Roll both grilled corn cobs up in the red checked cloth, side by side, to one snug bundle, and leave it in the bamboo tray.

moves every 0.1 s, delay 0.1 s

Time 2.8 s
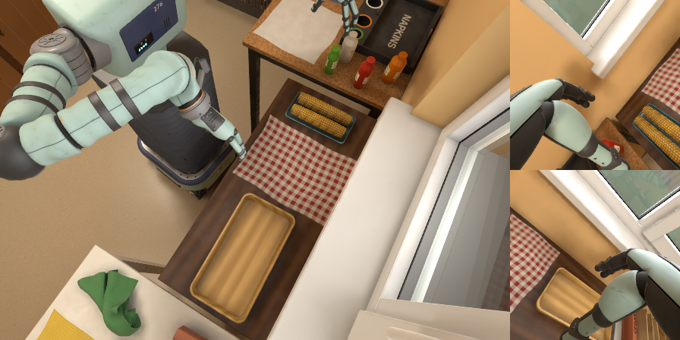C570 R486660327500600500580500440081t513490603i518589604m503590605e404619302 L547648405501600500420500560081t513510603i518411604m503410605e528628491

B541465530
B535469526
B528475520
B519484514
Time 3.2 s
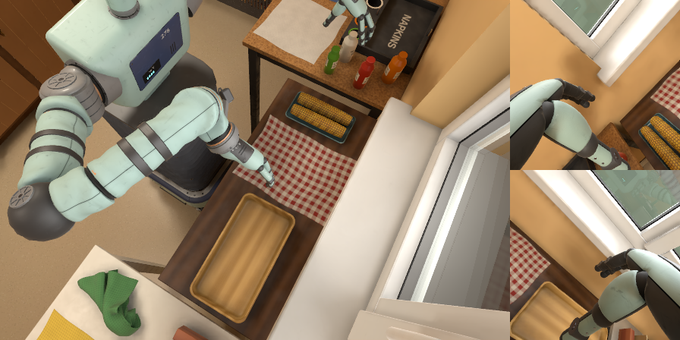C570 R499661313500600500585500447081t513490603i518589604m503590605e418619281 L554648395501600501415500553081t513510603i518411604m503410605e527627480

B508493507
hold
hold
hold
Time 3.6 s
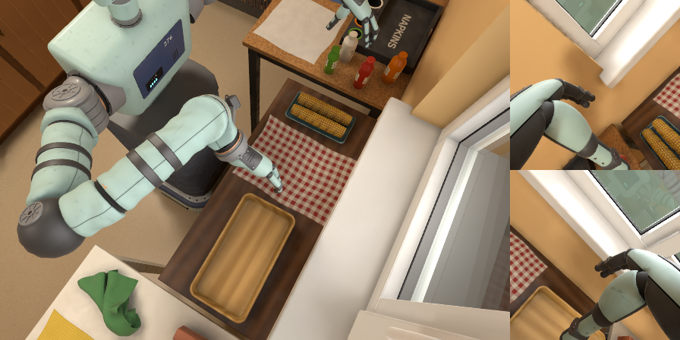C570 R500660313500600500585500448081t513490603i518589604m503590605e421618279 L554647396501600500415501552081t513510603i518411604m503410605e527627479

hold
hold
hold
hold
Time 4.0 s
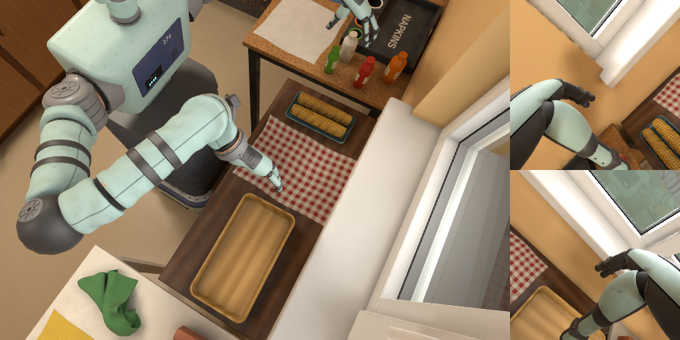C570 R501660312500600500585500448081t513490603i518589604m503590605e421619279 L555648395500600500415500552081t513510603i518411604m503410605e528627478

hold
R498498502
R500500502502500500500 L499499500
R501502506506500499500
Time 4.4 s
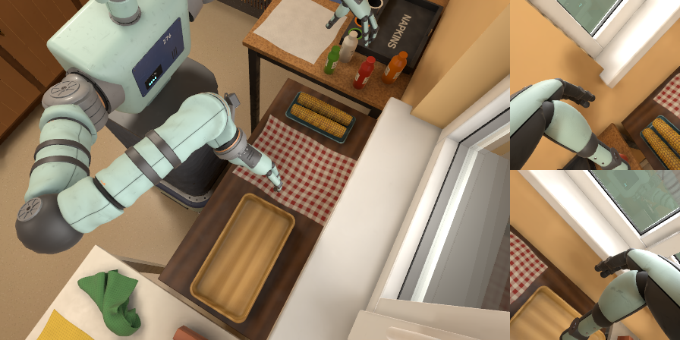C570 R501660313500600501585501448081t513490603i518589604m503590605e421619279 L554647396501600500415501552081t513510603i518411604m503410605e527627478

R502502512511501499500e502506498
R503502518517501499500e503506499
R504501525523502498500e500509496
R504499530528504498500e501511496
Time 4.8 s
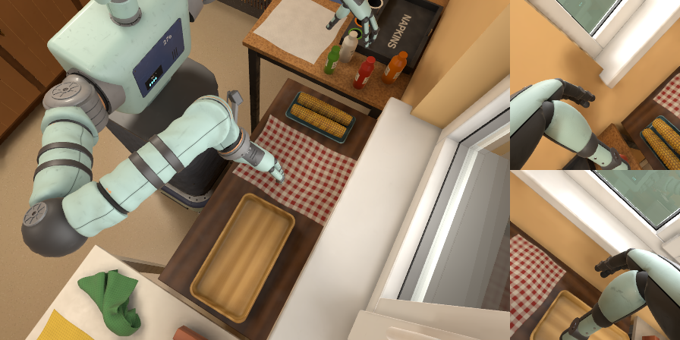C570 R503662322502597526584512447081t513490603i518589604m503590605e422622278 L555648396501600500415500552081t513510603i518411604m503410605e527627478

R505495534534506498500e502514496
R507489536540508499500e501516495
R508480537546510500500e500519494
R509470535553512502500e500522494
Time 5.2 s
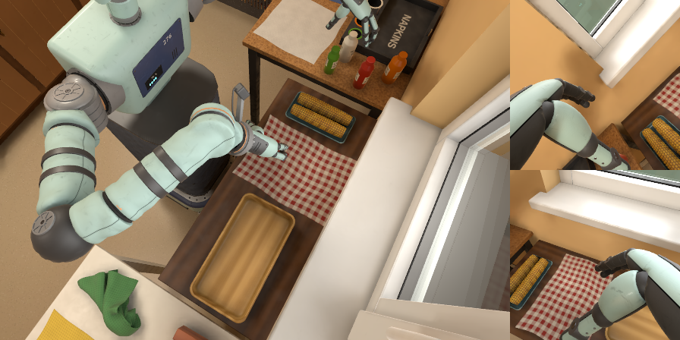C570 R507656339510566575578541453081t513490603i518589604m503590605e422628276 L555647396501600500415500552081t513510603i518411604m503410605e527627478

R510461528558514505500e500525494
R512454518562515508500e500529494
R513454507566514512500e500535494
R514460495569513515500e503547496
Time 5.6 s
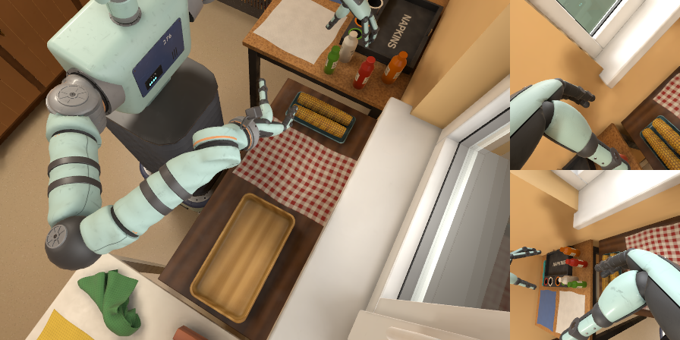C570 R513635348527483595564577495081t513490603i518589604m503590605e422639273 L555647396501600500415500552081t513510603i518411604m503410605e527627478

R513474483570511517500e502560498
R509490472569509518500e498570503
R505502464567508521500e492571507
R501507461564505525500
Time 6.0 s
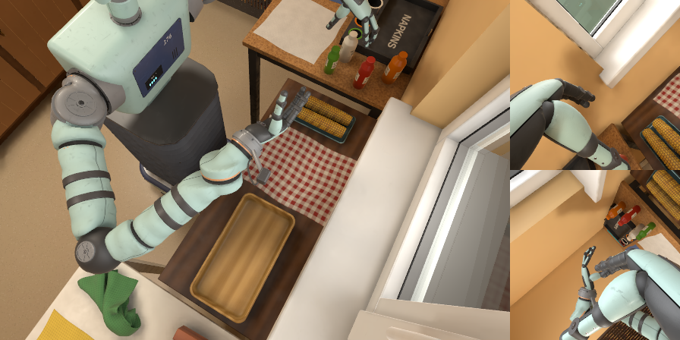C570 R519627335554423534547561564081t513490603i518589604m503590605e420666274 L555647395501600500415500552081t513510603i518411604m503410605e527627478

R499510463560502528500
R498513469557499531500e488530507
R498519476554496533500e490522506
R499530483551496535500
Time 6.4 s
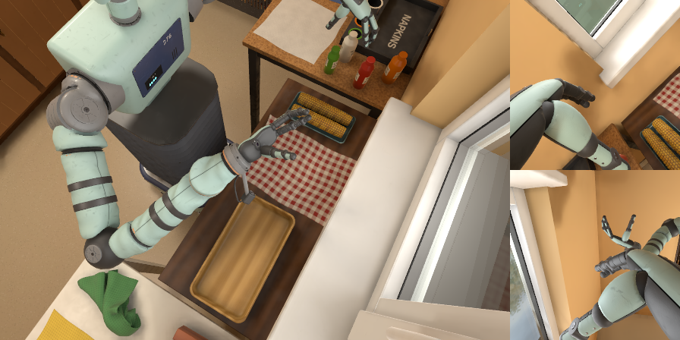C570 R520637318589463472529497596081t513490603i518589604m503590605e415680277 L554647396501600500415500552081t513510603i518411604m503410605e527627478

R500542486548498538500
R498555489546501542500e493510503
R494567491542504545500e494511504
R487572495537507546500e495508503
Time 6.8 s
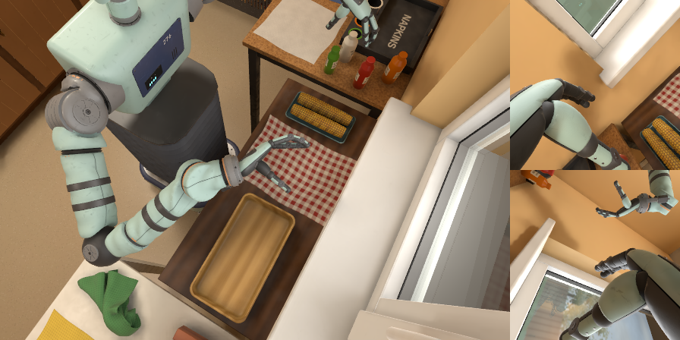C570 R519662313588535469544461581081t513490603i518589604m503590605e411684278 L554647396501600500415500552081t513510603i518411604m503410605e528627478

R480570497531509545500e496505502
R475562499525510542500e497504501
R472552500520509538500e498503501
R471543501516508533500e499503501
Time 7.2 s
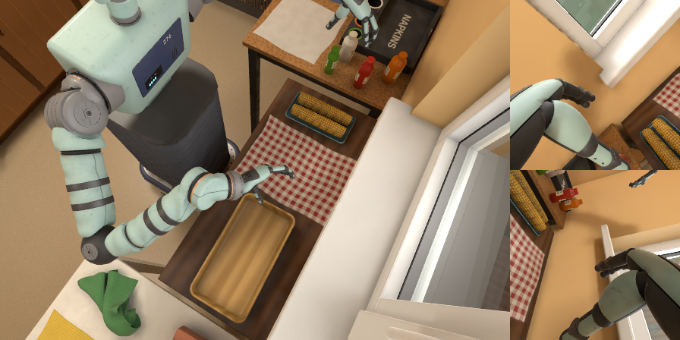C570 R507693313544589486577471557081t513490603i518589604m503590605e409687279 L554647396501600500415500552081t513510603i518411604m503410605e528627478

R472534502512507528500e499502501
R475525502508506523500e500501501
R480517502506505518500e501501501
R484512502504504514500e502501501
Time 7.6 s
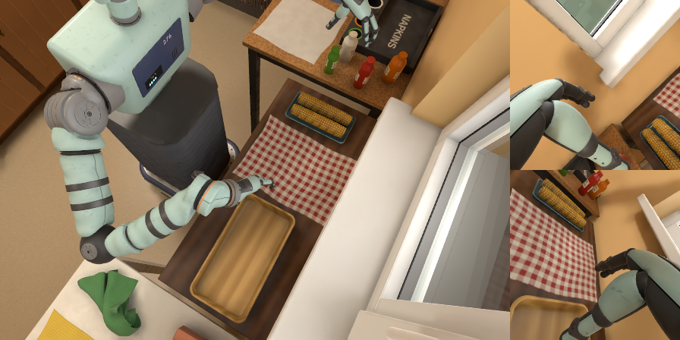C570 R495706314509600497589493546081t513490603i518589604m503590605e407688280 L554647396501600500415500552081t513510603i518411604m503410605e527627478

R490507501503502509500e502501501
R495502500e502500500
R498500500500500501500e502500500
Re502500501
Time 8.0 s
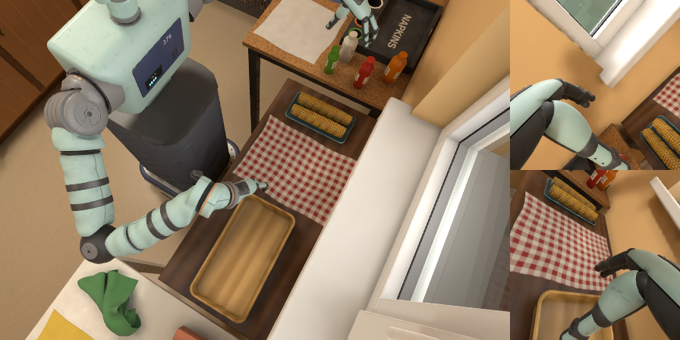C570 R493708314500600500590500544081t513490603i518589604m503590605e407688279 L554648395501600500415500552081t513510603i518411604m503410605e528628478

R499498501
hold
L499504499502506500500t500495501i500505501m500505500
L499516497505517501500t500490501i500510501m500511500
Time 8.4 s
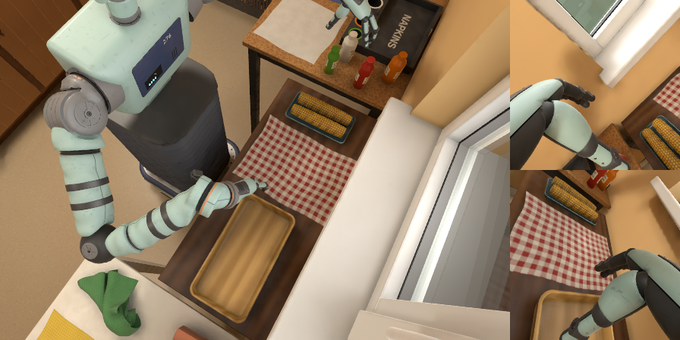C570 R492708315500600500590500544081t513490603i518589604m503590605e407688280 L554648395500600501417500555081t513510604i518412605m503411605e528628478

L499526496507525502500t500494501i500504501m500504500
L498528496507528502500t500486502i500508501m500505500
L498528496507529502500t500497500i500503500m500503500
L498528496507529502500t500498500m500505500
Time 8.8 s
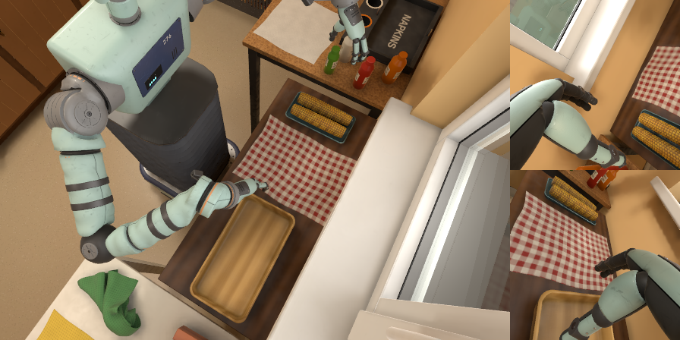C570 R493708315500600500590500544081t513490603i518589604m503590605e407688280 L554661394500599513446490584065t513497606i518422606m503419605e530635478

L497528496508528502500i500498500m500501500
L497528496508528502500t500488500i500507500m500505500
L498528495508528502500t500501500i500500499m500501500
L498528496508528502500t500491500i500507500m500504500
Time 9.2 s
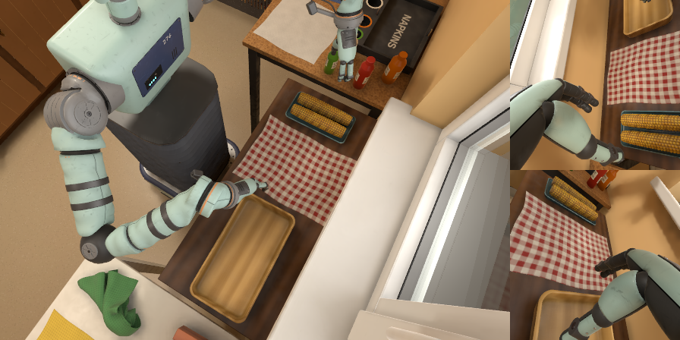C570 R493708315500600500590500544081t513490603i518589604m503590605e407688280 L554674392505597524487477596056t513493605i518425606m504423605e533644473

L497528496507529502500t500506499i500497499m500499500
L497528496507529502500i500498500
L497529496507527502500
L497530496507523502500
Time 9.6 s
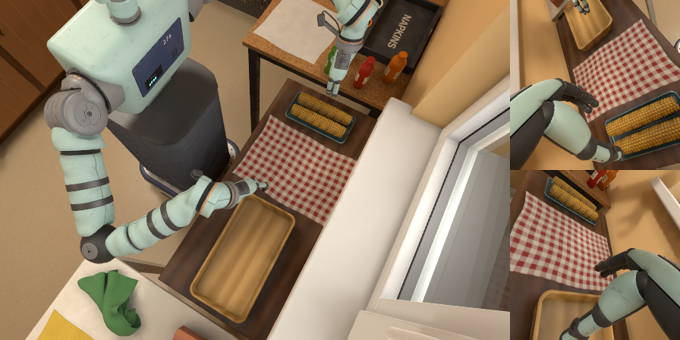C570 R493708315500600500590500544081t513490603i518589604m503590605e407688280 L553688390514594530529467590063t513498605i518423605m504423605e536652465

L498532497505518501500
L498535498503511500500
L498538499502506500500
L498540499
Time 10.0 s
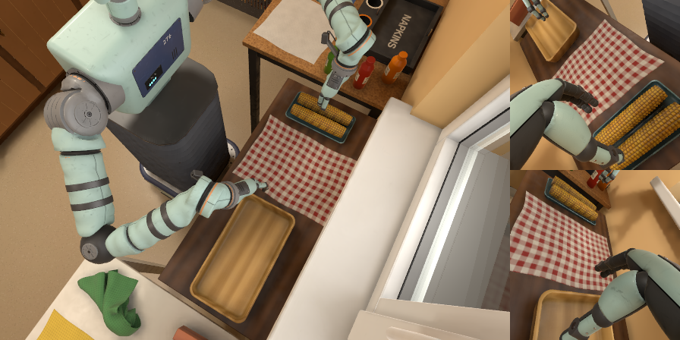C570 R492708314500600500590500544081t513490603i518589604m503590605e407688280 L553704389518593533546462580064t513499604i518422605m504423605e536661461

L499539500
L499535500
L499528499
L499519500
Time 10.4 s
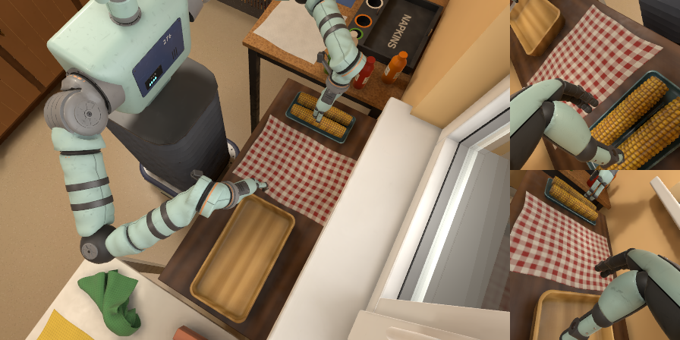C570 R493708315500600500590500544081t513490603i518589604m503590605e407688280 L553720388518593533547462580064t513499604i518422605m504423605e535670460

L499511500
L499503500
hold
hold
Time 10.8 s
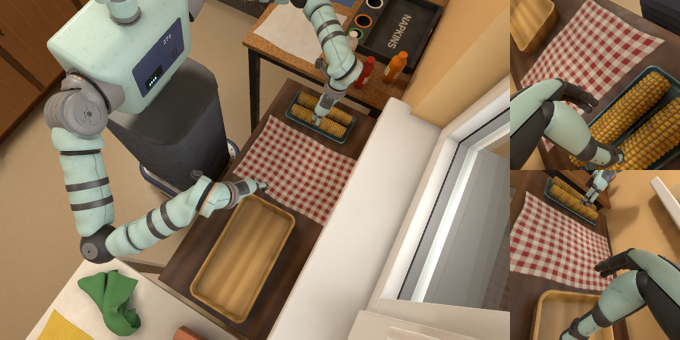C570 R492708315500600500590500544081t513490603i518589604m503590605e407688280 L553724388519593533546462580064t513499604i518422605m504423605e534672460

hold
hold
L498497501
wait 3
L500511497t500494500i500505500m500505500
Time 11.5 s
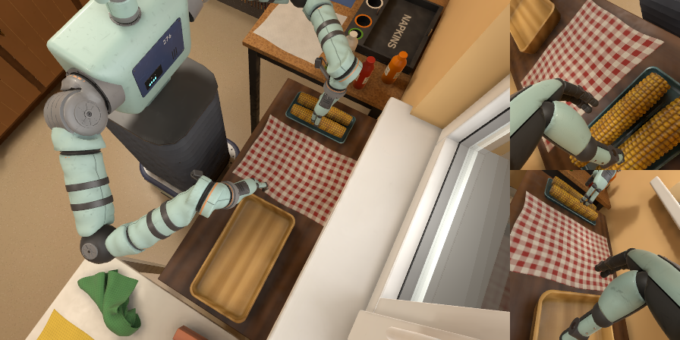C570 R492708315500600500590500544081t513490603i518589604m503590605e407688280 L553723388519593533547462580064t513499604i518422605m504423605e534672460

L500524494499500500500t500489500i500510500m500511500e495520491
L499527495t500487500i500511500m500512500
L499525499t500488500i500511500m500512500
L500518501500500499500t500499500i500501500m500501500
